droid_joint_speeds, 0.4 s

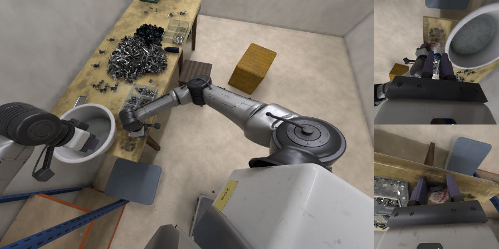R joints 60 21 -82 86 62 -85 16, 518 -58 762, 0 0 -100, -76 65 0, 42. L joints 90 29 -85 102 90 -95 3, 507 84 1011, 0 0 -100, 94 34 0, 15. Torso joints 298. Camera 195 -44 1421, 23 -28 -93, -78 -62 0

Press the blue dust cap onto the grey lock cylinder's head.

[-0.08, -0.07, 0.15, -0.08, -0.09, -0.10, 1.12, 0.55, -0.01, 0.00, 0.00, 0.00, -0.01, 0.01, 0.00, 1.00, 0.003]
